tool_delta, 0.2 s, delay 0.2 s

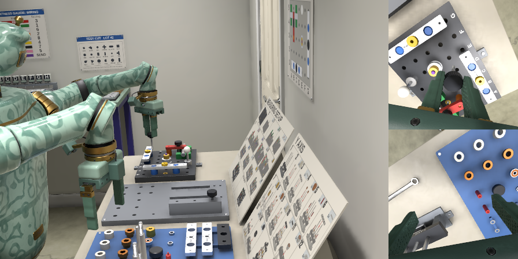R -211 432 946, 0 100 0, 30 0 95, 110. L -182 469 1669, 0 100 -1, -70 0 72, 26. Base. Camera 599, -2 27 96, 100 6 0

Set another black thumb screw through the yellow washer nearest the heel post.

R500500500 L477551500499500466474
